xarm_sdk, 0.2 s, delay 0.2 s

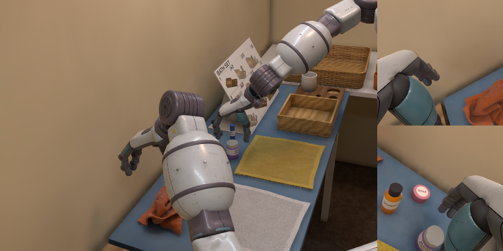R 763 -253 898, 0 0 -100, 100 0 0, 84, tips 21 6 154, 30 110 155, 6 110 155. L 837 185 1034, 0 0 -100, -100 0 0, 119, tips 22 14 152, 30 -130 154, 6 -130 154. Camera 343 943 1693, 38 -77 -50, -91 -40 -8
right.set_servo_cartesian([762.7, -252.8, 898.2, -179.9, -0.2, 89.9])
right.set_gripper_position(601)
right.move_thumb(21.3, 5.6, 153.6)
right.move_index(29.6, 110.0, 154.6)
right.move_middle(5.9, 110.3, 154.8)
left.set_servo_cartesian([837.2, 185.4, 1034.0, 180.0, 0.0, -90.0])
left.set_gripper_position(850)
left.move_thumb(21.5, 13.6, 151.9)
left.move_index(29.9, -129.6, 153.6)
left.move_middle(5.8, -130.1, 154.5)

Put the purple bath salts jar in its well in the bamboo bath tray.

right.set_servo_cartesian([763.1, -253.0, 879.9, -179.5, -0.5, 90.4])
right.set_gripper_position(418)
right.move_thumb(21.4, 18.8, 153.6)
right.move_index(29.5, 97.8, 154.6)
right.move_middle(5.9, 97.7, 154.8)
